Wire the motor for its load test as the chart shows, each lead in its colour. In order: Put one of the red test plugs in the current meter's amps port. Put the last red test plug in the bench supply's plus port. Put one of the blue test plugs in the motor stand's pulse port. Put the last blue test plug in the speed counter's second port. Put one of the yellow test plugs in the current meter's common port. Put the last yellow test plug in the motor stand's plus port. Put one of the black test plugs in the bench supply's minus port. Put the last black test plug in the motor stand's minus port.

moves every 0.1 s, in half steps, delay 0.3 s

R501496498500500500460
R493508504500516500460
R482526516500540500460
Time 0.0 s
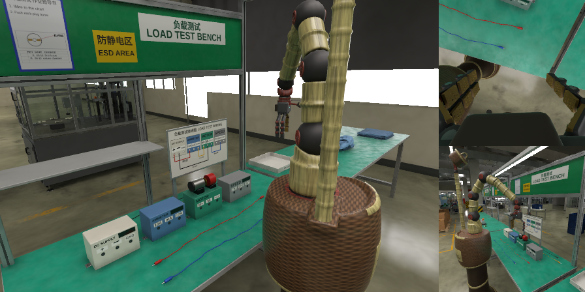C517 R584586581500600499547501588132e582456495

R473540523500556500500
R471544528502564501500
R469544528502566501460
R470544526502566501460
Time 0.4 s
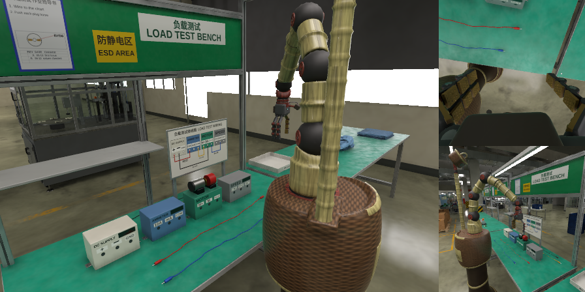C517 R581592585500600498567501574130e580459501

R470544524502566501460
R470544526502566501460
R469544528502566501460
R469544528502566501460
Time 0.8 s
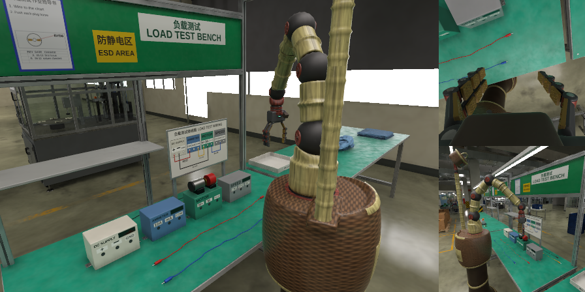C517 R574602591500600499594500533097e578464510

R470544526500566500465
R470544526500566500500
R468544526502566501500
R470544526502568501500
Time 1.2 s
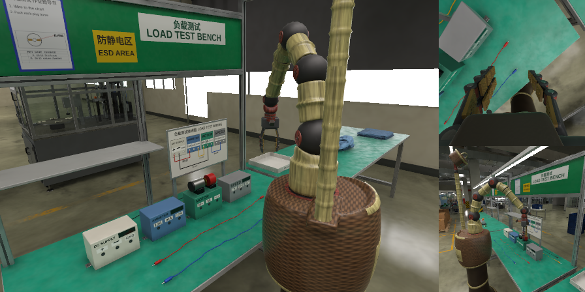C517 R567612598500600499599500485060e574472520

R473540523502560501500
R479532521502548501500
R487518512502532501500
hold
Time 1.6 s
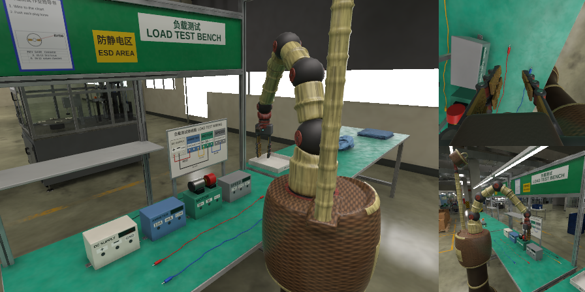C517 R561623604500600499581499441043e571479528

hold
R501494496500500500500
hold
hold
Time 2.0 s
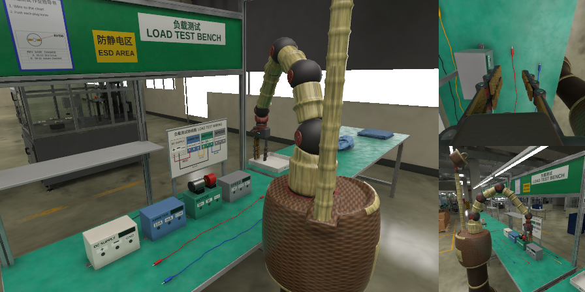C517 R559625606500600500572500430043e570482530

R501500498
R501508498e498516507
R501518496e498526507
R501530496e498538507
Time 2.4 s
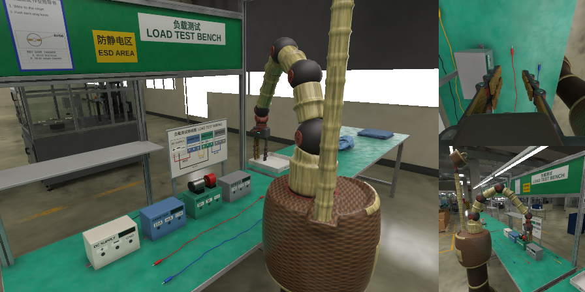C517 R559626606500600500571500430043e569482530

R501536498e498544507
R501544496e498548509
R501540498e498546509
R501534498e498542507
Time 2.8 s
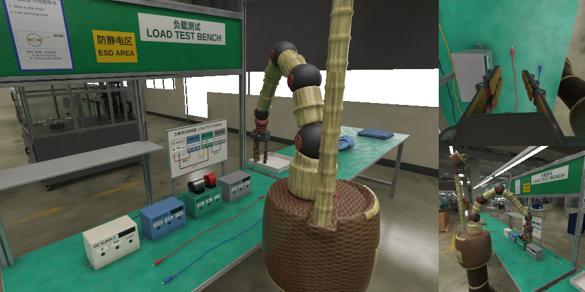C517 R559632606500600500572500430043e569488531

R501530498e499540504
R501530496e499540504
R501532496e497542505
R499532498e498542507
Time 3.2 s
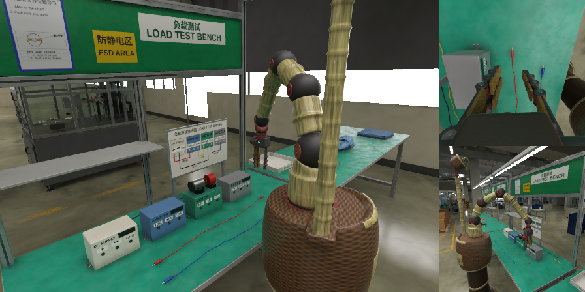C517 R559641606500600500572500430043e569496531

R499530498e497540505
R501530498e499540504
R501532498e499542504
R501534498e500542506
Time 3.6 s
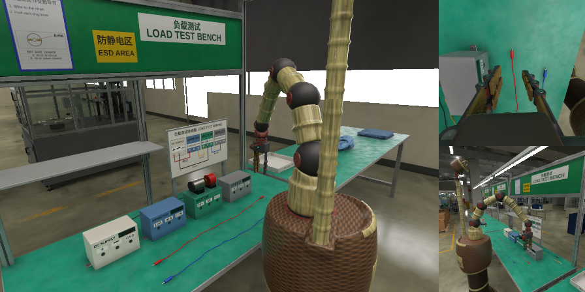C517 R559648606500600500572500430043e569504531

R501530498e499540504
R501530498e499540504
R501530496e499540504
R501532496e498540507
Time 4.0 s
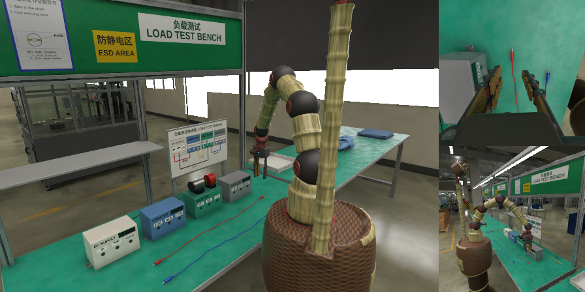C517 R559655606500600500572500430043e569510531

R501528498e497538505
R501528498e499538504
R501530498e497540505
R501532496e498540507
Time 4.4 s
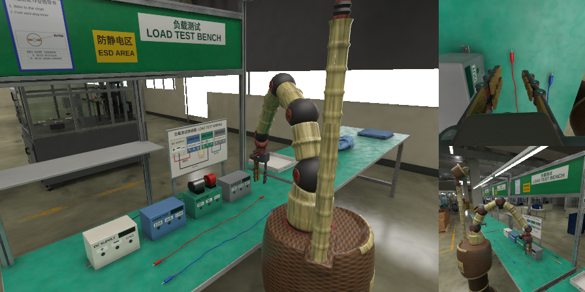C517 R559663605500600500572500430043e569519531

R499530498e498538507
R499526498e497536505
R501526498e499536504
R501526498e499536504
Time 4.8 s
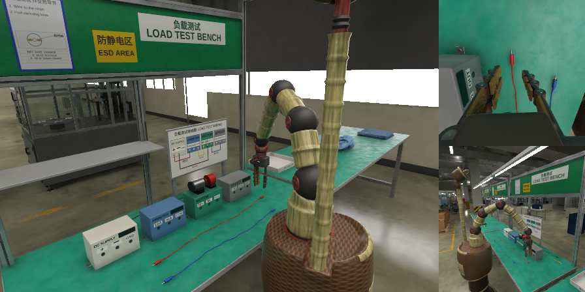C517 R559670606500600500572500430043e569526531

R501526498e499536504
R501522498e499534502
R501512496e500526500
hold
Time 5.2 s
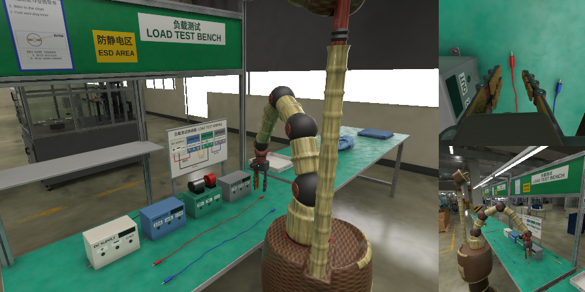C517 R559677606500600500572500430043e569532531

hold
hold
hold
hold
